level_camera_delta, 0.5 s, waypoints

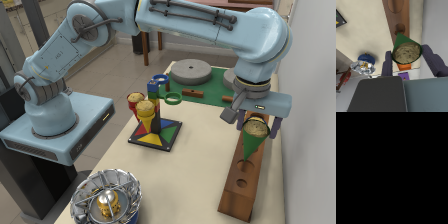R 156 343 396, 0 100 -1, 91 -1 -41, 57. Base. Camera 568, -2 61 79, 100 3 0

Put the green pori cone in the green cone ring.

R388444656497551497499
